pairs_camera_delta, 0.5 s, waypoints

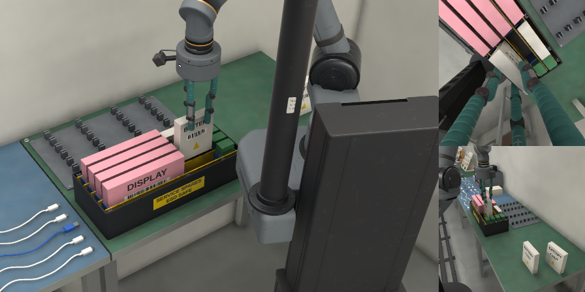R -56 -66 1622, -5 77 64, -61 -53 59, 38. Base. Camera 1187, 6 -77 -64

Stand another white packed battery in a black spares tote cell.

position x=-4 y=+42 z=+35 grip=-10 | base forward=+0 left=+0 turn_left=+0.0
